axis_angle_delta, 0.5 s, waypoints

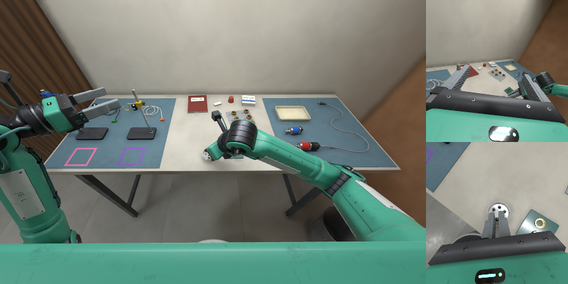R 495 3 50, 41 38 -83, 69 -72 1, 8. L 483 272 293, 68 -73 -7, -71 -68 18, 110. Camera 131 0 534, 64 0 -77, -1 -100 0

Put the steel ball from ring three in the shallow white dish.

right position: 0.2 0.5 -0.4; rotation: 0.56 0.19 0.81 0.8; gripper: 0.5
left position: 0.0 0.0 0.0; rotation: 0.57 -0.82 0.02 0.1
